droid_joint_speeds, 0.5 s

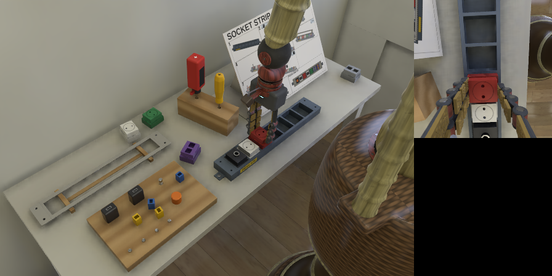R joints -21 14 43 113 0 9 95, 387 141 66, 1 0 -100, -96 -28 -1, 47. Torso joints 260. Base. Camera -268 649 879, 62 -31 -72, -44 -90 0

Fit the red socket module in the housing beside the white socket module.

[0.00, 0.05, 0.03, -0.04, 0.00, -0.04, 0.00, 0.71, 0.000, 0.000, 0.000, 0.000]
